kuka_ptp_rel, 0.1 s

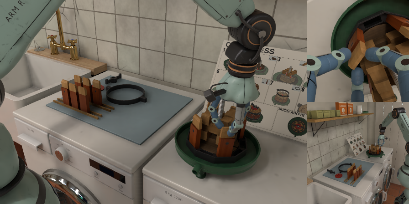R joints 42 33 90 9 54 -84, 416 -354 162, 4 5 -100, 80 60 6, 24, tips 0 -19 148, 17 10 147, -18 10 147. Torso joints 313. Base. Camera -161 -502 523, 74 49 -46, 55 -83 1

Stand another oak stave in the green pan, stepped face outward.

PTP_REL {A1 -0.35, A2 -1.45, A3 -0.09, A4 -0.15, A5 1.45, A6 0.35}
GRIP(24.8)
SET_thumb({thumb_x 0.0, thumb_y -1.5, thumb_z 0.0})
SET_middle({middle_x 1.2, middle_y -0.4, middle_z 0.1})
